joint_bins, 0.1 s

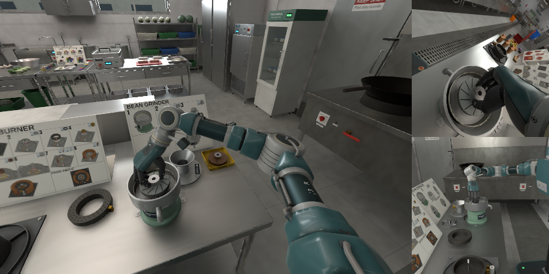R joints 78 40 -72 87 110 -77 -53, 542 -64 162, -1 0 -100, -12 99 0, 30, tips 14 20 124, 22 64 126, 4 65 126, -12 58 122, -28 60 110. Torso joints 659. Base. Camera 132 -46 597, 72 -39 -57, -47 -88 0

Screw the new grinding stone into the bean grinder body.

134 135 118 143 109 146 175 40 128 128 128 128 128 128 128 128 128 128 128 128 128 128 128 127 128 128 128
